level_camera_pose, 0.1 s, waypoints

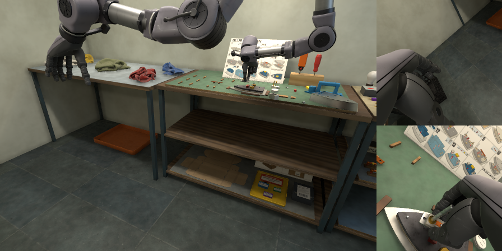R 337 280 1219, -1 100 1, 44 -1 90, 15, tips 14 30 124, 22 60 125, 5 61 125, -12 43 56, -28 40 51. L -355 156 664, 0 100 0, 85 0 -53, 96, tips 15 12 123, 26 -105 124, 5 -106 125, -16 -106 122, -40 -102 103. Base. Camera 1141, 0 43 90, 100 -1 0
R584570555499600501544499590015t500500500i500500500m500500500r500500500l500500500 L411539416500600500585500447096t500500500i500500500m500500500r500500500l500500500 B500500500

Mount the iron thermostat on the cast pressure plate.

R580573557499600501544499590000t502517495i499491497m500493497r500499500
